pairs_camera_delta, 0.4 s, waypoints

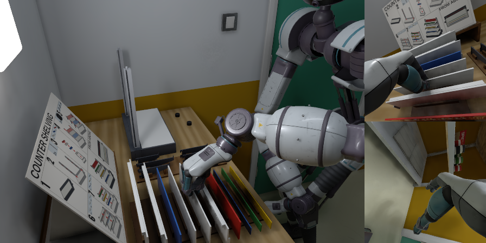R 463 485 1527, 1 32 95, -100 -1 1, 119, tips 21 -14 152, 30 130 154, 6 130 154. L 34 212 846, -12 86 49, 85 -16 49, 0, tips 21 -48 153, 25 -67 155, 8 -55 93. Base. Camera 1534, -3 -88 -48

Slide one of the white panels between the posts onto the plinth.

R: position x=+0 y=+0 z=+0 thumb thumb_x=+0 thumb_y=+0 thumb_z=+0 index index_x=+0 index_y=+0 index_z=+0 middle middle_x=+0 middle_y=+0 middle_z=+0 | L: position x=-2 y=-49 z=-26 thumb thumb_x=+8 thumb_y=-47 thumb_z=-27 index index_x=+10 index_y=+45 index_z=-30 middle middle_x=+0 middle_y=+0 middle_z=-7 | base forward=+0 left=+0 turn_left=+0.0
